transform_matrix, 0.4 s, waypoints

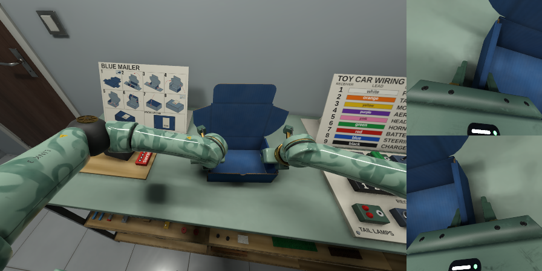R 552 -196 827, 50 6 -87, 14 -99 1, 31. L 513 53 826, 47 12 -88, 19 -98 -3, 33. Base. Head 8 46. Camera 166 12 1320, 69 10 -71, 14 -99 0
right matrix: 0.857 0.142 0.495 0.552 0.127 -0.990 0.063 -0.196 0.499 0.009 -0.867 0.827; gripper: 0.031
left matrix: 0.865 0.188 0.466 0.513 0.149 -0.982 0.119 0.053 0.479 -0.034 -0.877 0.826; gripper: 0.033
base: 0.000 0.000 0.000
head: 0.143 0.798

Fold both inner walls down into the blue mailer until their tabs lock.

right matrix: 0.850 0.141 0.507 0.553 0.132 -0.990 0.054 -0.198 0.510 0.021 -0.860 0.814
left matrix: 0.857 0.189 0.480 0.515 0.144 -0.981 0.131 0.055 0.495 -0.044 -0.868 0.812
